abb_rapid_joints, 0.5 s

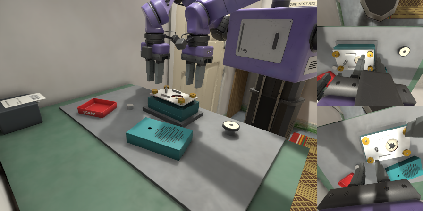R joints 128 19 46 87 -27 -80 55, 548 -107 136, 0 0 -100, -24 97 0, 31. L joints 125 12 61 99 -34 -82 -81, 451 -7 135, 0 1 -100, -9 100 1, 31. Torso joints 723. Base. Camera 866 448 325, -47 -78 -42, -86 51 2
T_ROB_R: MoveAbsJ [128.1,18.7,46.0,87.5,-26.9,-79.9,54.8], vmax, fine, tool0;
T_ROB_R: g_MoveTo 30.6;
T_ROB_L: MoveAbsJ [125.2,12.4,61.2,98.6,-33.9,-81.5,-80.6], vmax, fine, tool0;
T_ROB_L: g_MoveTo 31.3;
Set_torso [722.8];
Set_base [0.0,0.0,0.0];

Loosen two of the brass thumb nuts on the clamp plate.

T_ROB_R: MoveAbsJ [125.3,17.9,44.8,87.7,-29.9,-75.8,54.1], vmax, fine, tool0;
T_ROB_L: MoveAbsJ [121.4,12.6,60.5,99.1,-38.5,-78.4,-80.7], vmax, fine, tool0;
